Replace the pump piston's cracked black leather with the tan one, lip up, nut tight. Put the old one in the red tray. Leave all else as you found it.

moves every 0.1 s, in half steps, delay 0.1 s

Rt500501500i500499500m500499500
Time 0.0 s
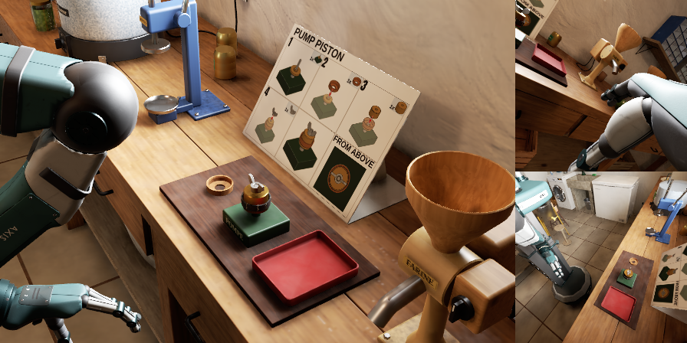C535 R442673398547588507588453503096t515488623i521606624m504606625e454577395

R508490512500496503500t500512501i500488501m500488500
R521476527500490506500t500512501i500486501
R535460549497482508500t500514501i500487500m500488500
R548448568497476511500t500512500i500488500m500488500
R553442579497476514500t500512500i500489500m500488500
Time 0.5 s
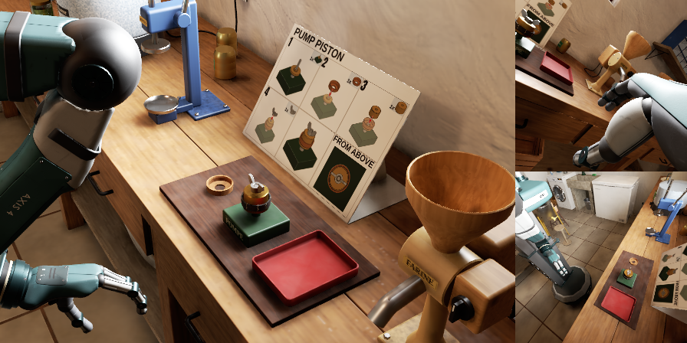C535 R448666407541591511590458514070t515505625i521588625m504591625e455560404

R556442582495476515500t500505500i500495500m500490500
R557444586494476514500t500504500i500497500m500495500
R560450589494478514500t500503500i500497500m500499500
R563456592494480514500t500511499i500492499m500498499
R563460595494482514500t500503500i500498500m500498500
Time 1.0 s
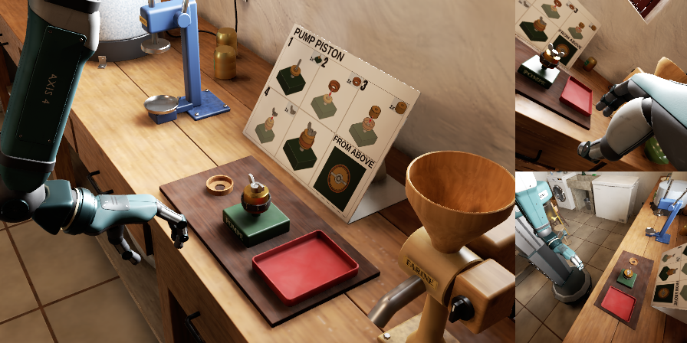C535 R463652430526596513589471534050t515514624i521578625m504581625e444525417

R563466595493482515500t500499500i500502500m500499500
R563472595491484514500
R564476596493486513500
R563480598493486513500
R564482599493488513500
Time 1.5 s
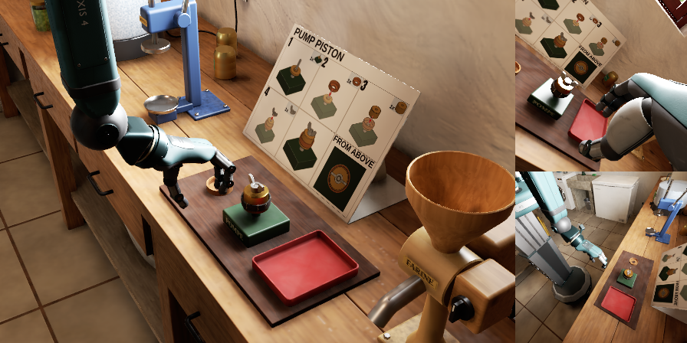C535 R480646454513599508586485548051t515514624i521580625m504580625e434512424

R564486599493488513500
R563490595493490513500
R561494594491490511500
R553496582493492510500
R541496563496494507500
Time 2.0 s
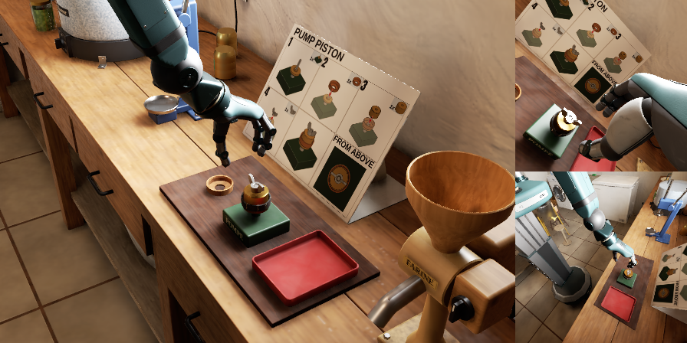C535 R495643479501600501582498557051t515514624i521580625m504580625e433518431

R523498539497496503500
R509500516
hold
R500500500
hold
R507510504
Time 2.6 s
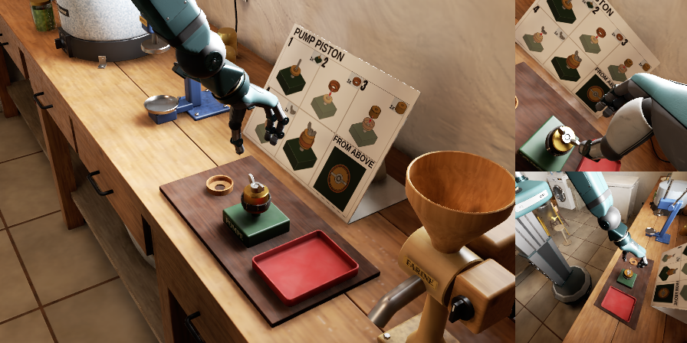C535 R499643484500600500581500558051t515514624i521580625m504580625e434520433

R517524512
R532544522
R543558531
R546566534500500500500
R543568531
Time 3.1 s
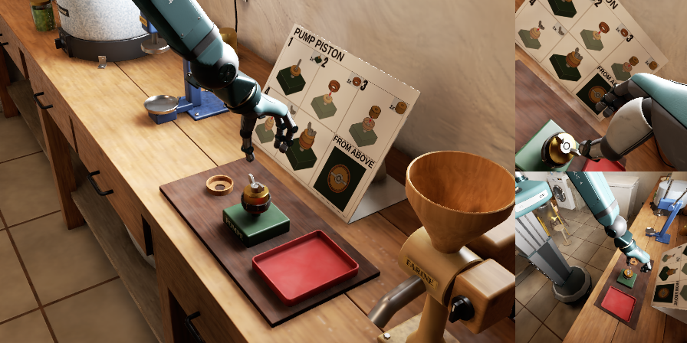C535 R506653489500600500581501558051t515514624i521580625m504580625e438536436

R531562521
R514554509
R497536506
R484516512501498499500
R476502515501496499500
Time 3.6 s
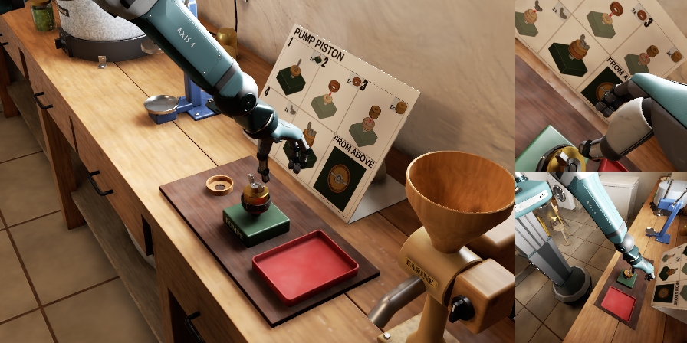C535 R510666493499600500581501559051t515514624i521580625m504580625e440549438

R469498510500496500500
R463500499500496500500
R461498488
R467502468t501497500
R482500449500504500500t501496500
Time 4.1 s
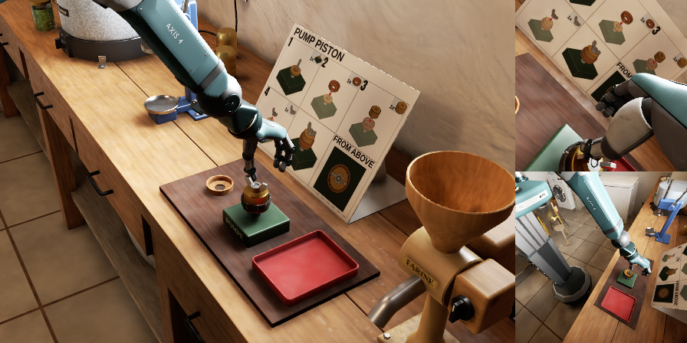C535 R501666493500600500579500561049t515516624i521580625m504580625e438543439

R507502441499508501500
R537500451500510500500t499496500
R554500476500508500500t498496500
R558498506500506500500t497498500
R546498534500500500500t497501500
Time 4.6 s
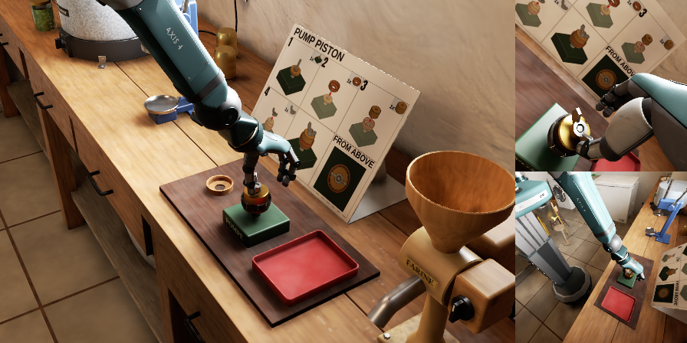C535 R508666483500600500583500555056t517509624i521580625m504580625e442545434

R523498556500494500500t497504500
R491498558500490500500t498505500
R463498549501490499500t500506500
R447500523501492499500t503506500
R441500493t505505500
